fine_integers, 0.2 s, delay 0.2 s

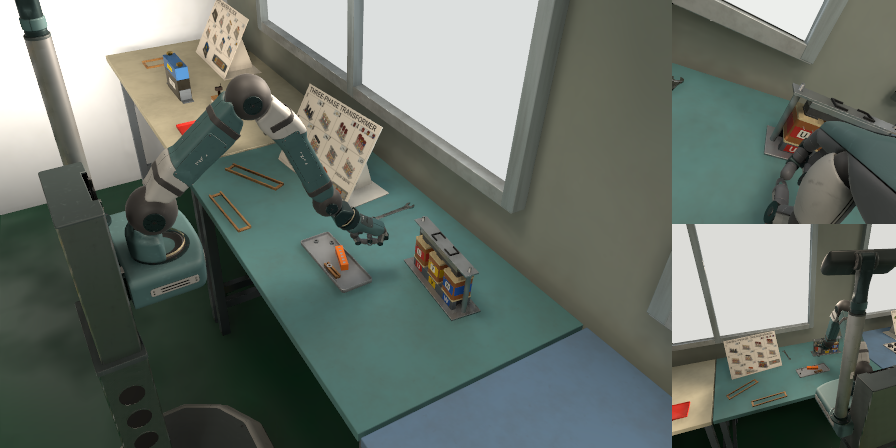R 609 -69 941, 14 22 -97, 88 -48 2, 2, tips 18 34 105, 18 59 108, 6 44 66. Base. Camera -128 -1201 1994, 39 71 -59, 87 -49 -1
60899,-6890,94139,-25795,-15350,-3540,238,1763,3413,10548,1826,5865,10766,628,4438,6621,0,0,0

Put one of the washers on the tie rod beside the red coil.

70393,-9694,100076,-25963,-15199,-3588,0,1763,3662,10521,1823,5597,10659,626,4390,6689,-6,0,2
